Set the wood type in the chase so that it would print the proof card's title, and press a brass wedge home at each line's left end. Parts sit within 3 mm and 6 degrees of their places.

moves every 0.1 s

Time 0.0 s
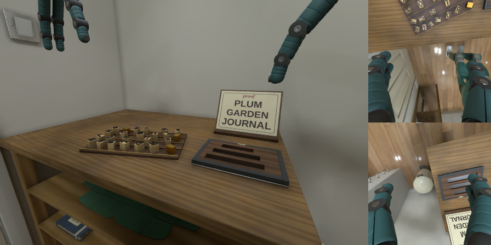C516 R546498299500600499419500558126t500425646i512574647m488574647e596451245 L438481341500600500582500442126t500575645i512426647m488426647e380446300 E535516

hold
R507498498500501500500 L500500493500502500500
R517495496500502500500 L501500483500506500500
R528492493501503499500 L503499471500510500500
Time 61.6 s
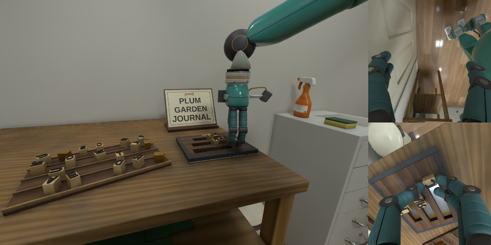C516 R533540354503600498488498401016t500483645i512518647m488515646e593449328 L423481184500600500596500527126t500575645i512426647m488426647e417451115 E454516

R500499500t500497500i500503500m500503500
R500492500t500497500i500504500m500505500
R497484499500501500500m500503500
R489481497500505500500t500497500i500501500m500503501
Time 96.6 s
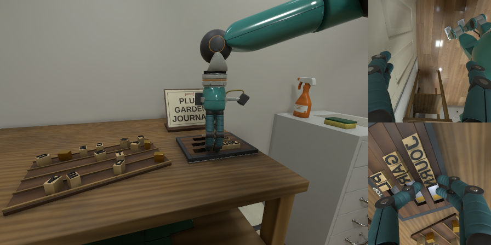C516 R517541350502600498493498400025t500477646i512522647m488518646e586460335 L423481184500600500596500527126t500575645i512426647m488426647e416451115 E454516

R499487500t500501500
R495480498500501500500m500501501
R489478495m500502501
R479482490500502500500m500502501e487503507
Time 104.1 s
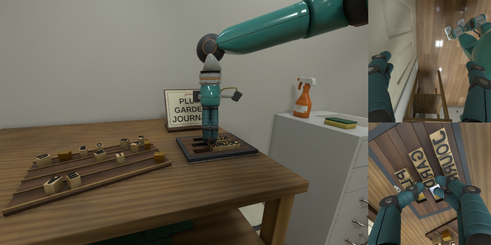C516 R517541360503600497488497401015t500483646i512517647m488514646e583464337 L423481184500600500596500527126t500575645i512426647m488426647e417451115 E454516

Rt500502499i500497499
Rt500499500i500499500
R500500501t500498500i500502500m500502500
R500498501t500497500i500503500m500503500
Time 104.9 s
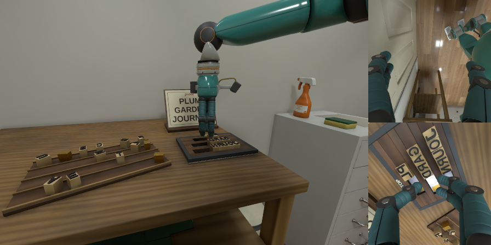C516 R514534358503600497479498402025t500478646i512521647m488519646e583462337 L423481184500600500596500527126t500575645i512426647m488426647e417451115 E454516

R468488479501524500500m500502501
R458493473500533500500e472514513
R456496471501542500500
R458497472501548499500m500501500
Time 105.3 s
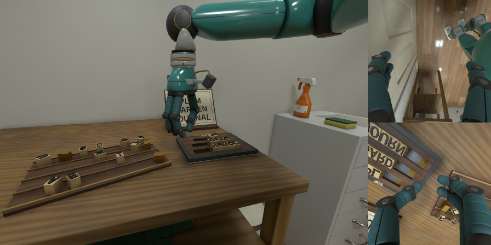C516 R497531346502600498432500426026t500478646i512521647m488520647e572468342 L423481184500600500596500527126t500575645i512426647m488426647e417451115 E454516

R461498475501551499500
R463498476501552500500
R464499477501553501500
R465499477501553501500
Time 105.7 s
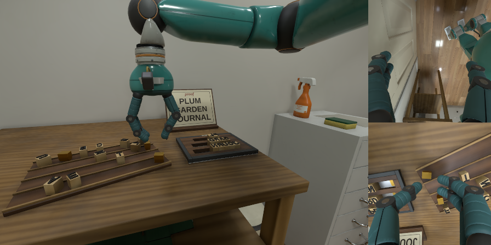C516 R480530336501600499400501495026t500478646i512521647m488521647e555475346 L423481184500600500596501527126t500575645i512426647m488426647e417451115 E454516

R463499476501553500500e460508502
R460499474500552500500
R456499471500549501500
R453499469501545501500
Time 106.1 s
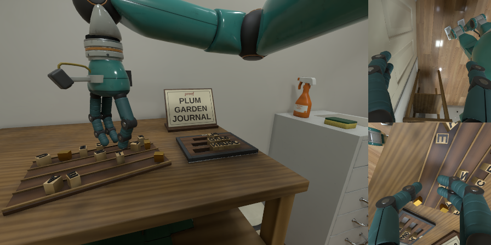C516 R462530324501600499423501564026t500478646i512521647m488521647e536478345 L423481184499600500596501527126t500575645i512426647m488426647e416451116 E454516

R459503472501534500500
R468507478500523501500
R480511487500514501500
R491514494500507501500
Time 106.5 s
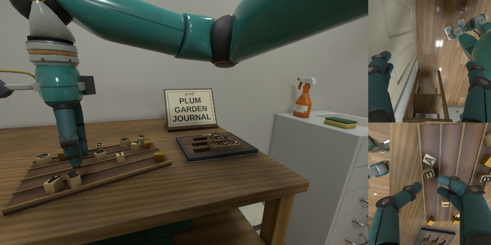C516 R450533316500600500447500585026t500478646i512521647m488521647e520482341 L423481184500600500596500527126t500575645i512426647m488426647e416451116 E454516

R497511498500503500500
hold
hold
hold
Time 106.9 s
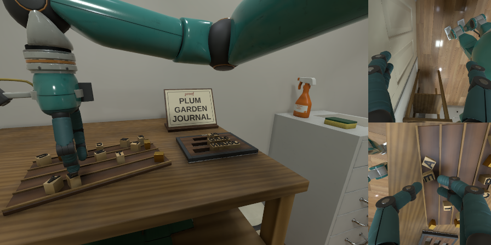C516 R449535316501600500449500586026t500478646i512521647m488521647e519484340 L423481184500600500596500527126t500575645i512426647m488426647e416451116 E454516

R501505500500499501500
R501509500
R501511500500499500500
R500511499
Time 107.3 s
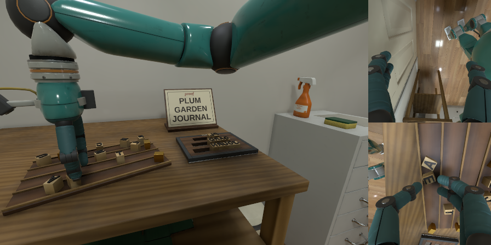C516 R450539316500600500447500585026t500478646i512521647m488521647e520486340 L423481184500600500596500527126t500575645i512426647m488426647e416451115 E454516

R499510499
R500508500
hold
hold
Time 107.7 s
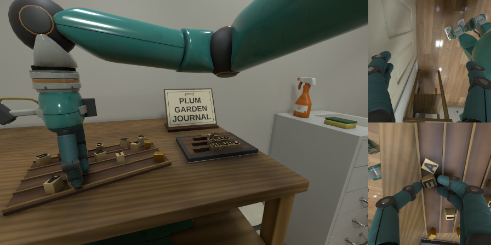C516 R450542316500600500447500585026t500478646i512521647m488521647e520487340 L423481184500600500596500527126t500575645i512426647m488426647e416451115 E454516

hold
Rt500506500i500494500m500495500
hold
Ri500494500m500495500
Rt500503499i500497499
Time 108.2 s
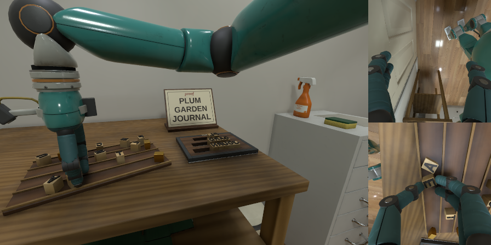C516 R450541316500600500447500585017t500482646i512517647m488516647e520487340 L423481184500600500596500527126t500575645i512426647m488426647e416451115 E454516

Rt500505498i500496498m500498499
hold
R500495500t500506498i500495498m500497499
R500486501
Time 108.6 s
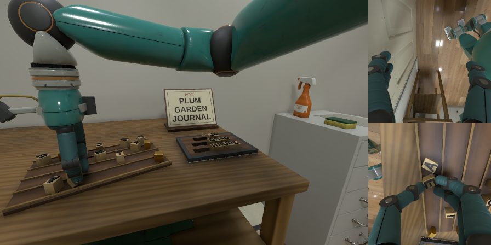C516 R450540316500600500447500585014t500484645i512518647m488514646e520487340 L423481184500600500596500527126t500575645i512426647m488426647e416451115 E454516

R504479503500496500500t500504499i500494499
R510477507499489500500
R521482514498481499500e522484509
R533489523498472499500
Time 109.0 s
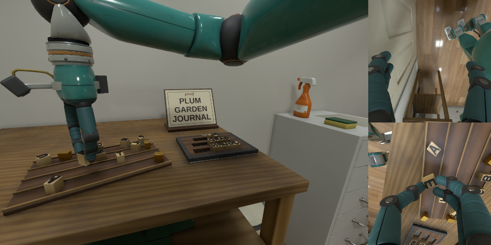C516 R457531320501600498430502572014t500484646i512518647m488513645e525482342 L423481184500600500596500527126t500575645i512426647m488426647e417451115 E454516

R540495529497463500500
R541499529496454501500
R538499527496449501500
R535499525496448502500
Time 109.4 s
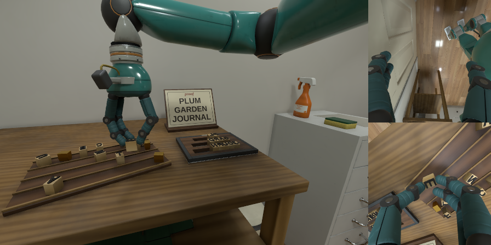C516 R472531331501600494402502520014t500484646i512518647m488513645e544478346 L423481184500600500596500527126t500575645i512426647m488426647e417451115 E454516

R532500523496448502500
R531501522495448503500
R532501523495448504500
R533501524495449505500
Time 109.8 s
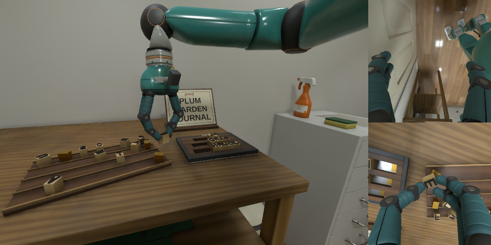C516 R488531342503599487421494438014t500484646i512518647m488513645e559475345 L423481184500600500596500527126t500575645i512426647m488426647e417451115 E454516

R536501525495451505500e529488495
R541501528496453505500
R542503529496458505500
R537506526496468504500
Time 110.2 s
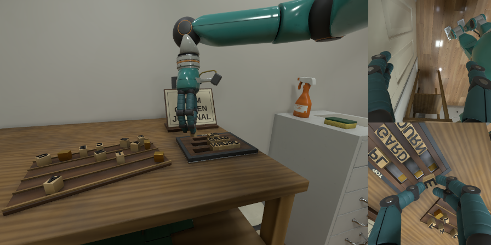C516 R505531354505598482475484404014t500484646i512518647m488513645e572470342 L423481184500600500596500527126t500575645i512426647m488426647e416451116 E454516

R527509520498479503500
R516513511499488502500
R507514505499494501500
R502508501500497500500
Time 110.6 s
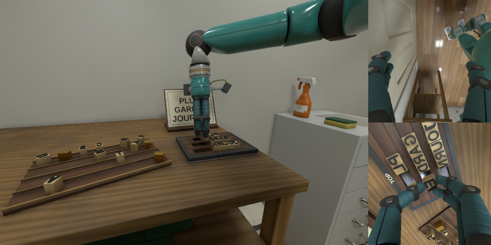C516 R511536358505598481491481402014t500484646i512518647m488513645e576469341 L423481184500600500596500527126t500575645i512426647m488426647e416451115 E454516

hold
hold
R499505501498502498500i500493497
R499509502497504497500
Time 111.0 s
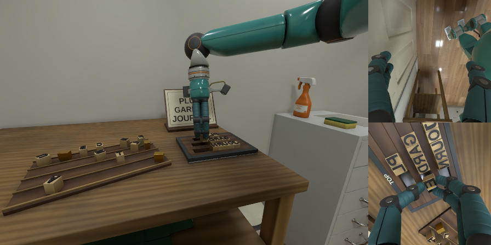C516 R511538359507598479490480403014t500484646i512517647m488513645e575470341 L423481184500600500596500527126t500575645i512426647m488426647e416451116 E454516

R499509502497503497500
R500505502
R499503502
R500501502501500500500
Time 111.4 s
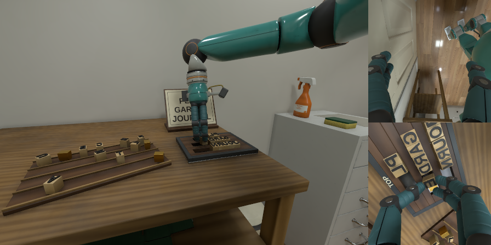C516 R511540359508597477488478403014t500484646i512517647m488513645e573473342 L423481184500600500596500527126t500575645i512426647m488426647e416451116 E454516

R500501501505500501500
R502501499508500502500
R503501498509500503500
R503501498509500503500
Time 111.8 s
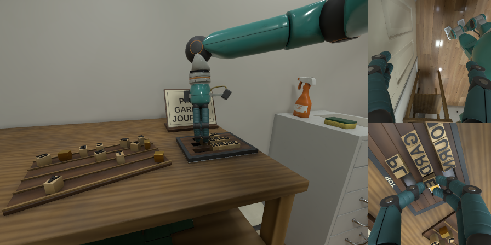C516 R512541359505599489488489401014t500484646i512518647m488513645e577470341 L423481184500600500596500527126t500575645i512426647m488426647e416451116 E454516

R504501499508500502500
R504500499506500502500
R502500499503500501500
hold
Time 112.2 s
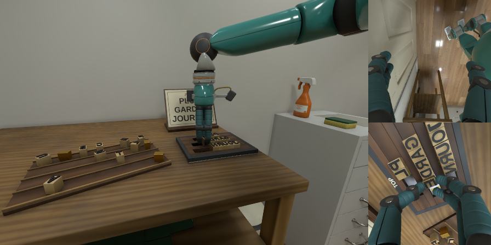C516 R513541359503600496488497401014t500484646i512517647m488513645e581467339 L423481184500600500596500527126t500575645i512426647m488426647e416451116 E454516

hold
Rt500502499i500497499
R500500501t500499500i500499500
Rt500498500i500502500m500502500
R500499500t500497500i500503500m500503500
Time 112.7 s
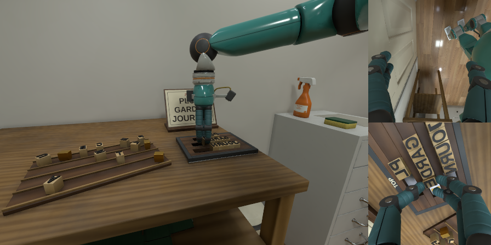C516 R513541359503600496488496401016t500483646i512519647m488513645e580468339 L423481184500600500596500527126t500575645i512426647m488426647e416451116 E454516

R499490500t500496500i500504500m500505500
R496481499500501500500t500496500m500505500
R488479496500504500500t500497500i500501500m500505501
R478483493500507500500
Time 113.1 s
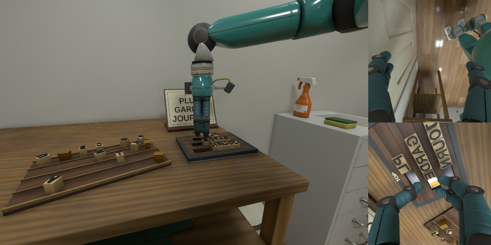C516 R510534358503600496486496401024t500479646i512522647m488518646e579466339 L423481184500600500596500527126t500575645i512426647m488426647e416451116 E454516

R463488489501513500500i500499500
R452492485501519500500e461516513
R445495483501525500500m500501501e453517512
R442496482502531500500m500501500e448517510
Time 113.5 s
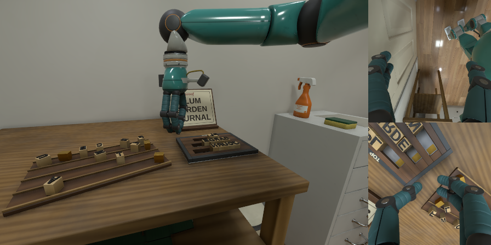C516 R491531352502600497460498408025t500478646i512521647m488520647e564473344 L423481184499600500596501527126t500575645i512426647m488426647e417451115 E454516

R441498481502534500500e445516506
R442498482502534501500
R442497483502531501500
R445501482501526501500
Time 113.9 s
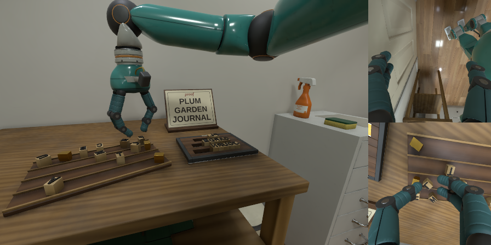C516 R466530345501600499421500438026t500478646i512521647m488521646e539479345 L423481184499600500596501527126t500575645i512426647m488426647e417451115 E454516

R453503485501518501500
R464507489501511501500
R478511493500506501500
R490514497500503501500
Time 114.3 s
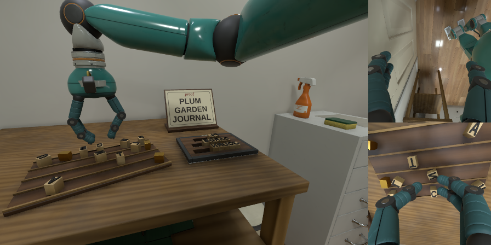C516 R449533339501600500411500455026t500478646i512521647m488521646e523482342 L423481184500600500596500527126t500575645i512426647m488426647e417451115 E454516

R497510499
R499504500
R500500500500500500500
hold
R500501500
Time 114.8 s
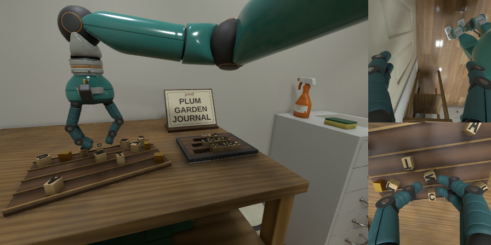C516 R448535339500600500410500456026t500478646i512521647m488521646e522484341 L423481184500600500596500527126t500575645i512426647m488426647e417451115 E454516

R500505500
R500509499
R500511499501500500500
R500511500
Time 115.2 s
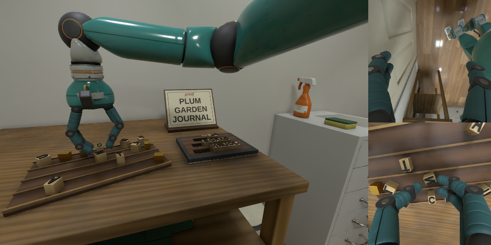C516 R448539339500600500410500456026t500478646i512521647m488521646e522485341 L423481184500600500596500527126t500575645i512426647m488426647e417451115 E454516

R500510500
R500508500
hold
hold
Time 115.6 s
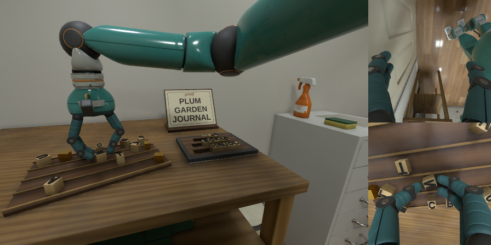C516 R448542339500600501410501456026t500478646i512521647m488521646e522487340 L423481184500600500596500527126t500575645i512426647m488426647e417451115 E454516

hold
Rt500506500i500494500m500495500
hold
Ri500494500
Rt500502499i500498499m500499500
